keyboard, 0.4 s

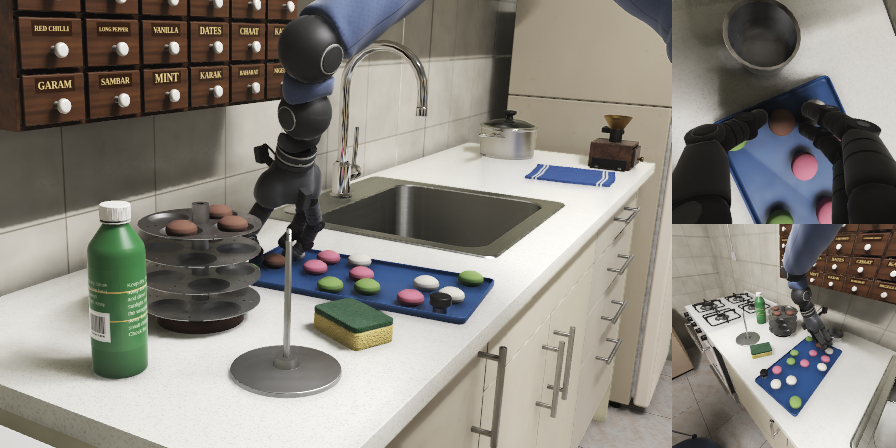R -87 362 1211, -18 89 41, 78 -12 61, 42, tips 0 -33 177, 15 32 178, -15 32 178. Camera 1307, 1 25 97, 100 -4 0

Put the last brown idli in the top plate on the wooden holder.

> a1 f5
